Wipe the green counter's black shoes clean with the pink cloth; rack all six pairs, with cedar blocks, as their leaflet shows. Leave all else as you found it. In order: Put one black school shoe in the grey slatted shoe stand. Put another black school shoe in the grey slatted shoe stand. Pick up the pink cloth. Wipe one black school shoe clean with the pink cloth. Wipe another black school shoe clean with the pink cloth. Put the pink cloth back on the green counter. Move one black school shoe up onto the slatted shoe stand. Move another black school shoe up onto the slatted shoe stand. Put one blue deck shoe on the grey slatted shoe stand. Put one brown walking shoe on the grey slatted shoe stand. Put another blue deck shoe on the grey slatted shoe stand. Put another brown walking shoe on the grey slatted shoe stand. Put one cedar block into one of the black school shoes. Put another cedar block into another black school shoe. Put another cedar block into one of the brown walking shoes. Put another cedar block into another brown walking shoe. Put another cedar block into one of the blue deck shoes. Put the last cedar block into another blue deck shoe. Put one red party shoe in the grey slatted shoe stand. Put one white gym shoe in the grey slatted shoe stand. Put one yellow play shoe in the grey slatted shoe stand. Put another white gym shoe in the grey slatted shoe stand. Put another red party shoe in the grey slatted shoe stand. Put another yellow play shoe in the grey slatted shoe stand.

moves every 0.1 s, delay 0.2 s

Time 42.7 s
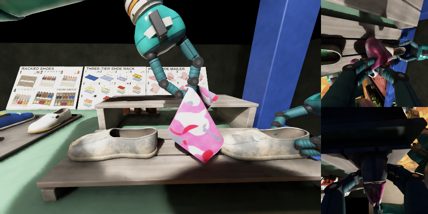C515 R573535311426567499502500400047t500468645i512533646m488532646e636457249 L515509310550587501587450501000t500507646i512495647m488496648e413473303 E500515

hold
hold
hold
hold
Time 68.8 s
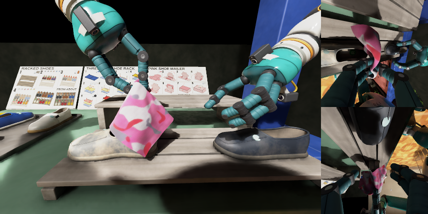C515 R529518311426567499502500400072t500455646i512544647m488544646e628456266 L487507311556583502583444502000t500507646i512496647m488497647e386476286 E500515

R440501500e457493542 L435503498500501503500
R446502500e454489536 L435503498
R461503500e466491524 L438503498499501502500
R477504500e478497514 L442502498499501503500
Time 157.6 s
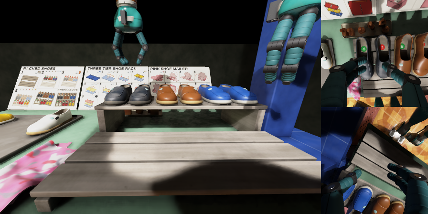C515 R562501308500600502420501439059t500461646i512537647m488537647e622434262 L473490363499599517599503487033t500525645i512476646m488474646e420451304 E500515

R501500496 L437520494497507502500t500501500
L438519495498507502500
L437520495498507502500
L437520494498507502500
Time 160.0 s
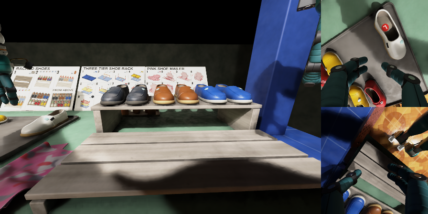C515 R564501300500600500426500433059t500461646i512537647m488537647e626435259 L370522354497600507586506449031t500524645i512476647m488477647e376464274 E500515

B493528434
B493530429
B493530428
B493529431
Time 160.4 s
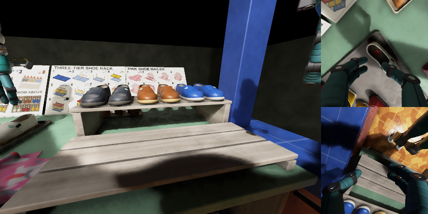C515 R564501300500600500426500433059t500461646i512537647m488537647e626436261 L370522354497600507586506449031t500524645i512476647m488477647e376464273 E500515

B493527437
B494523445
B496518457
B497512471
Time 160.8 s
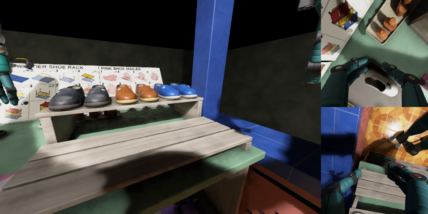C515 R564501300500600500426500433059t500461646i512537647m488537647e626436260 L370522354497600507586506449031t500524645i512476647m488477647e377464274 E500515

B498506485
hold
hold
hold
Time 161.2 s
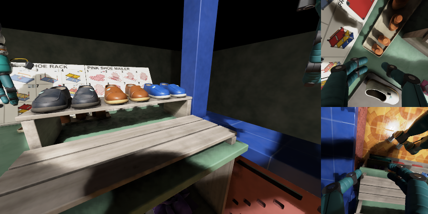C515 R564501300500600500426500433059t500461646i512537647m488537647e626436257 L370522354497600506586506449031t500524645i512476647m488477647e377464276 E500515

hold
hold
hold
hold
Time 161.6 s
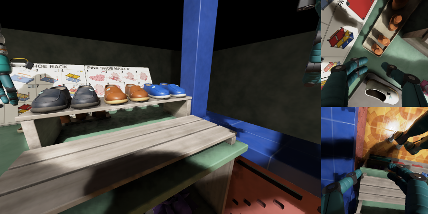C515 R564501300500600500426500433059t500461646i512537647m488537647e626436257 L370522354497600507586506449031t500524645i512476647m488477647e377464275 E500515

L504500505
L508500511
L511500513499501500500
L510501512
L506500508
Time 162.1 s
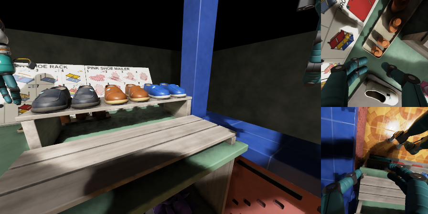C515 R564501300500600500426500433059t500461646i512537647m488537647e626436257 L372522356497600507586506449031t500524645i512476647m488477647e378464278 E500515

hold
L500500500
hold
hold
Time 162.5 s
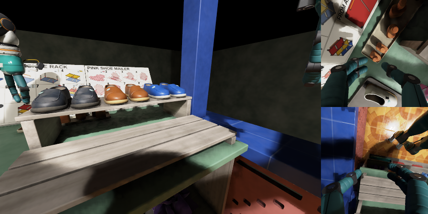C515 R564501300500600500426500433059t500461646i512537647m488537647e626435257 L374522360497600506586506449031t500524645i512476647m488477647e381465282 E500515

L500508498
L500516497
L499522497
L500525497t500496500i500505499m500505499
L500523498t500489500i500511499m500506499
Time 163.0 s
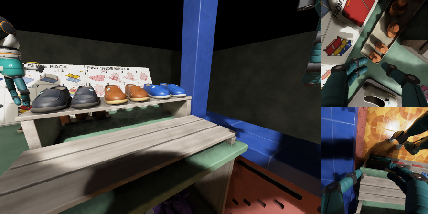C515 R564501300500600500426500433059t500461646i512537647m488537647e626435257 L374526359497600506586506449031t500524645i512476647m488477647e381466281 E500515

L500518500i500506500m500506500
L500510500t500495500i500505500m500505500
Lt500498500i500504500m500505500
Li500501500m500501500
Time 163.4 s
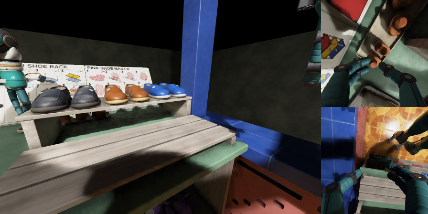C515 R564501300500600500426500433059t500461646i512537647m488537647e626436257 L374535358497600506586506449016t500516645i512484646m488482646e380470280 E500515

Lt500494498i500503499m500503499
Lt500489496i500507497m500506497
Lt500488495i500509497m500509497
Lt500491496m500508497
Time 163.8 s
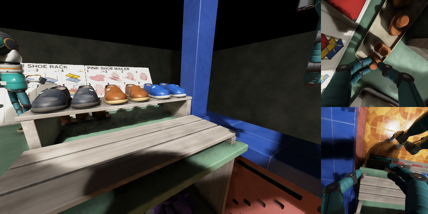C515 R564501300500600500426500433059t500461646i512537647m488537647e626435257 L374536358497600506586506449011t500514645i512486646m488485647e380471280 E500515

hold
L500498500t500493497i500506498m500507498
L500491500m500506498
L501481500t500494498i500505498
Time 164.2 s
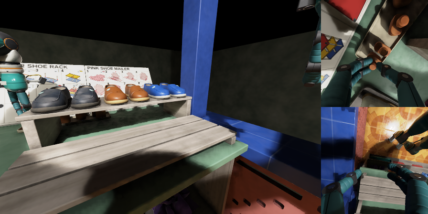C515 R564501300500600500426500433059t500461646i512537647m488537647e626435257 L374536358497600506586506449007t500511644i512488646m488486646e380470280 E500515

L503466500
L507452499
L517447497499498500500t500494498i500504499m500505499
L527447495499497500500
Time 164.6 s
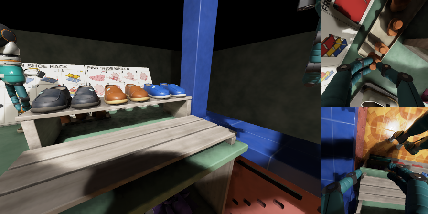C515 R564501300500600500426500433059t500461646i512537647m488537647e626435257 L375528358497600506586506449008t500512645i512488646m488486646e380467280 E500515

L535450494499497499500t500495498i500503499m500504499
L538452494499496499500t500496498m500503498
L539453494498496499500t500497499i500502499m500503499
L539453494498496499500m500502499
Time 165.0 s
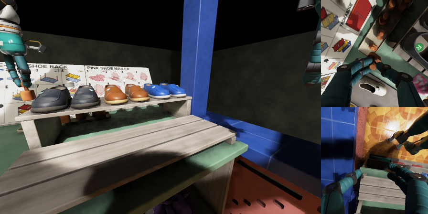C515 R564501300500600500426500433059t500461646i512537647m488537647e626435257 L385505356497600506587505451008t500512645i512487646m488486647e380458279 E500515

L538454494499497499500m500503499e514480508
L536458494499497499500i500503499m500504499e515474506
L531472494499497499500e512478504
L524490496499497500500e508487503
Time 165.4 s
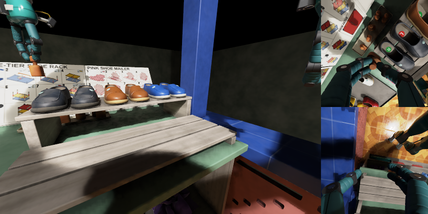C515 R564501300500600500426500433059t500461646i512537647m488537647e626435257 L402484353498600504590504457009t500512645i512487646m488485646e385450283 E500515

L515515498
L507531499499500499500
L502532500
L501523500i500502499m500503499
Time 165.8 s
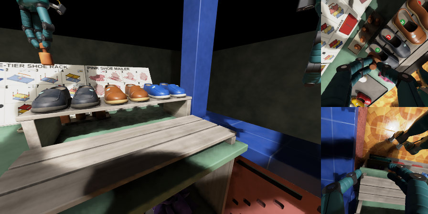C515 R564501300500600500426500433059t500461646i512537647m488537647e626435257 L413480351498600503592503460009t500512645i512487646m488486646e388445284 E500515

L500511500
Lt500497499
L499500500
hold
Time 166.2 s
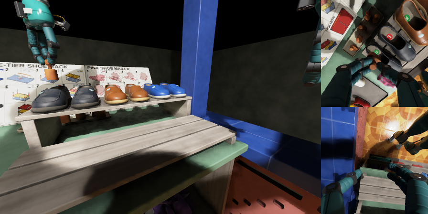C515 R564501300500600500426500433059t500461646i512537647m488537647e626435257 L414490351499600502591502460009t500512645i512487646m488486646e386449283 E500515

hold
hold
L503503501501503501500
L505507502501506502500
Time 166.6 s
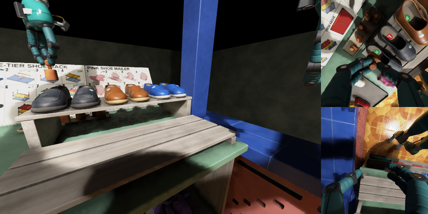C515 R564501300500600500426500433059t500461646i512537647m488537647e626435257 L413490351499600502591502460009t500512645i512487646m488486646e386449283 E500515

L505518502500506502500
L503526501500504501500e497505498
L501526500e496506498
L500519500
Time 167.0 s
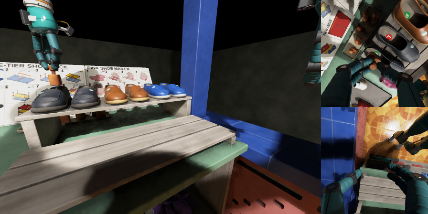C515 R564501300500600500426500433059t500461646i512537647m488537647e626435257 L415496352497600503588504453009t500512645i512487646m488486646e386450284 E500515

L500516500
L500513500i500501500m500502499
L500507500t500499500m500501500
Lt500501500i500499500m500499500
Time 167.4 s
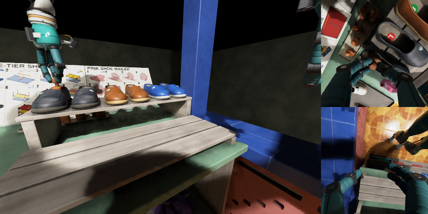C515 R564501300500600500426500433059t500461646i512537647m488537647e626436257 L415504352497600503588504452009t500512645i512487646m488486646e385453283 E500515

L500499500t500502500i500498500m500498500
Lt500504500i500496500m500496500
Lt500504500i500495500m500495500
Lt500507500i500495500
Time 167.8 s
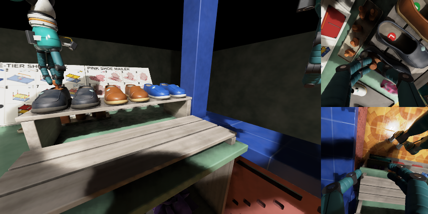C515 R564501300500600500426500433059t500461646i512537647m488537647e626436257 L415505352497600503588504453012t500514646i512485646m488484647e385454283 E500515

Lt500505500m500498500
hold
hold
hold
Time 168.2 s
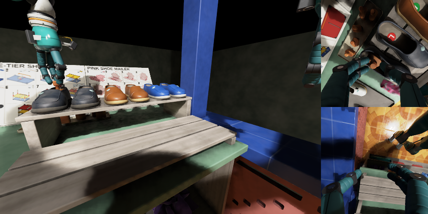C515 R564501300500600500426500433059t500461646i512537647m488537647e626436257 L415505352497600503588504453024t500521646i512480646m488480647e385454283 E500515

hold
L500491500
L500481500
L498469500500498501500
L494464502500496500500t500503500i500497500m500497500
L485476505501490500500
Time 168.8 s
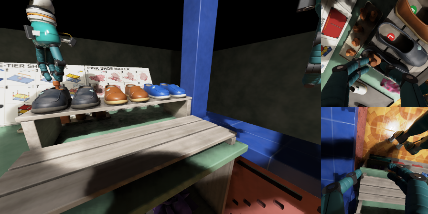C515 R564501300500600500426500433059t500461646i512537647m488537647e626436257 L415501352497600503588504453024t500521646i512480646m488480647e385453283 E500515

L475496508501484500500t500503500i500497500m500497500
L463515512502476499500
L455528515503471498500
L452537516503469498500
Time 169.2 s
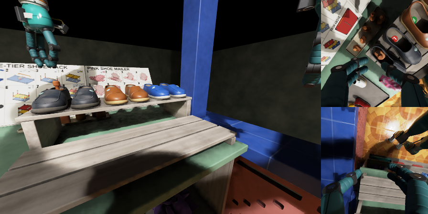C515 R564501300500600500426500433059t500461646i512537647m488537647e626436257 L409492354496600503594505466030t500524646i512477646m488477647e386450283 E500515

L455540516502470499500
L466546512502477499500
L478549508502485500500
L489540504501493500500
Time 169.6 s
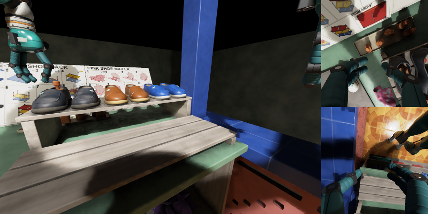C515 R564501300500600500426500433059t500461646i512537647m488537647e626436257 L389506361497600505599502510031t500525646i512476646m488476647e385456284 E500515

L496526501501498500500e498507499
L500512500
hold
L500500500500500500500
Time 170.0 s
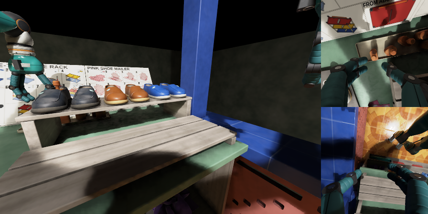C515 R564501300500600500426500433059t500461646i512537647m488537647e626435257 L383523363497600506597502524031t500525646i512476646m488476647e385463285 E500515

L500500500
hold
hold
L500507500
L499515500
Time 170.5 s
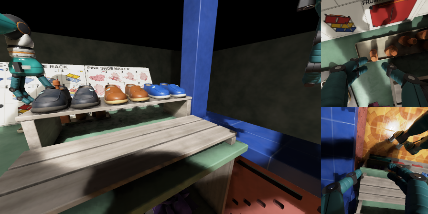C515 R564501300500600500426500433059t500461646i512537647m488537647e626436257 L383524363497600506597502524031t500525646i512476646m488476647e385462284 E500515

L499522500
L500524501t500495500i500504500m500504500
L500522501t500489500i500511500m500511500
L500517500t500494498i500504499m500505499
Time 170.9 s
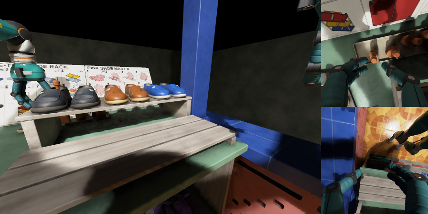C515 R564501300500600500426500433059t500461646i512537647m488537647e626436257 L383529363497600506597502524031t500525646i512476646m488476647e384465285 E500515

L500509500t500497500i500502500m500502500
L500503500t500498500i500501500m500501500
Lt500489497i500508498m500509498
Lt500498500i500502500m500503500
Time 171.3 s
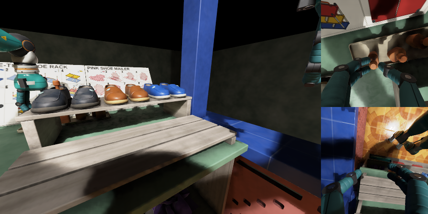C515 R564501300500600500426500433059t500461646i512537647m488537647e626435257 L383537363497600506597502524017t500517645i512483646m488483646e385468285 E500515

Lt500497499i500502499m500502499
Lt500492497i500507498m500506498
Lt500486494i500511496m500510496
hold
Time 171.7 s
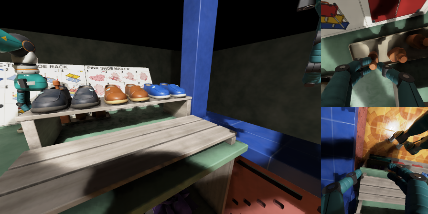C515 R564501300500600500426500433059t500461646i512537647m488537647e626436257 L383537363497600506597502524011t500513645i512485646m488486646e385468285 E500515

L500498500m500510497
L500491500t500489495m500509497
L500480500t500490496i500509497m500508497
L500462500t500491496
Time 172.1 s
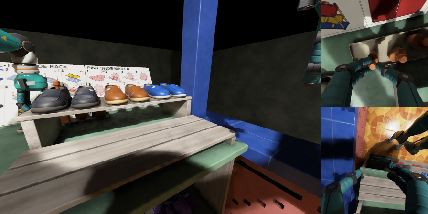C515 R564501300500600500426500433059t500461646i512537647m488537647e626435257 L383536363497600506597502524007t500511644i512486646m488487646e385468285 E500515

L500447500i500508497m500507497
L501438500t500492497i500507498m500506498
L503438499
L512443499
